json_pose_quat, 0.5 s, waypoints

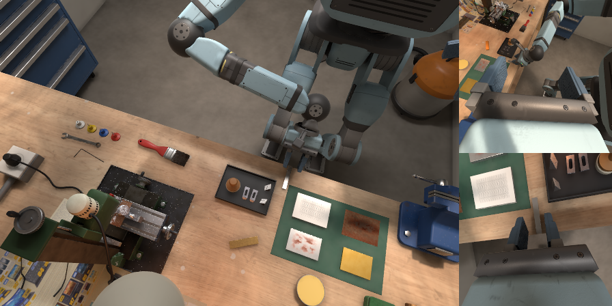R 545 -101 56, 68 0 -73, 0 -100 0, 32. L 406 106 386, 20 -90 -37, -98 -21 -1, 94. Camera 880 -189 763, -39 -13 -91, -34 94 1
{"right": {"position": [0.545, -0.101, 0.056], "rotation": [0.002, 0.931, 0.001, 0.364], "gripper": 0.032}, "left": {"position": [0.406, 0.106, 0.386], "rotation": [0.347, 0.644, -0.522, 0.438], "gripper": 0.094}}

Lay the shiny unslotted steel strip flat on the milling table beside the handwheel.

{"right": {"position": [0.575, -0.101, 0.022], "rotation": [0.001, 0.932, 0.001, 0.363]}, "left": {"position": [0.406, 0.106, 0.385]}}
